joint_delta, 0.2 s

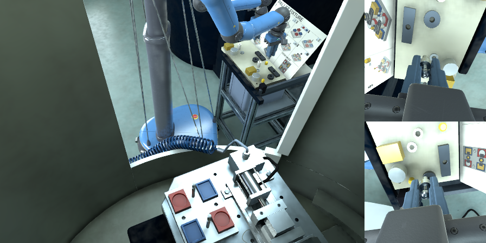R joints -37 22 69 0 -91 -78, 472 79 295, 0 0 -100, 91 43 0, 16. L joints 3 -4 103 0 -99 -67, 413 230 296, 0 0 -100, -90 -43 0, 16. Torso joints 806. Base. Camera 53 -1187 1252, -3 63 -78, 100 4 0

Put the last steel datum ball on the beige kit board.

R500505461500534500492 L502498469500533498491 B500500500
